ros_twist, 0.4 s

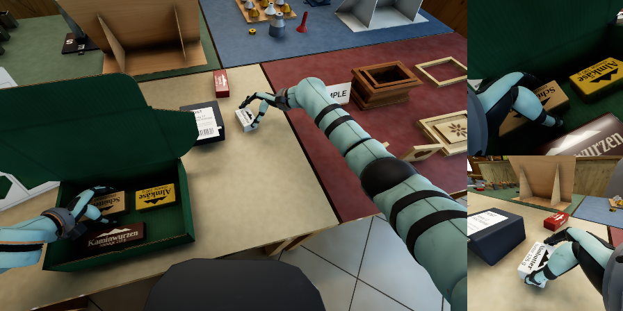R 619 -36 37, -28 61 -74, 91 41 0, 74, tips 13 -2 105, 17 83 106, 3 86 105. L 313 313 24, 13 -42 -90, -96 -29 0, 63, tips 13 -1 105, 18 -77 106, 3 -77 105. Base. Head 1 50. Camera 141 3 558, 53 1 -85, 2 -100 0

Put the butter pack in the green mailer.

right_twist: {linear: {x: -0.005, y: 0.009, z: -0.035}, angular: {x: 0.00, y: 0.00, z: 0.00}}
right_gripper: {position: 0.062}
right_thumb: {thumb_x: -0.001, thumb_y: 0.000, thumb_z: 0.000}
right_index: {index_x: 0.000, index_y: 0.008, index_z: 0.000}
right_middle: {middle_x: 0.000, middle_y: -0.013, middle_z: 0.000}
left_twist: {linear: {x: -0.001, y: 0.000, z: 0.000}, angular: {x: 0.00, y: 0.00, z: 0.00}}
left_gripper: {position: 0.052}
left_thumb: {thumb_x: 0.000, thumb_y: -0.011, thumb_z: 0.000}
left_index: {index_x: 0.000, index_y: 0.014, index_z: 0.000}
left_middle: {middle_x: 0.000, middle_y: 0.016, middle_z: 0.000}
cmd_vel: {linear: {x: 0.000, y: 0.000}, angular: {z: 0.000}}
head: {pan: 0.00, tilt: 0.00}
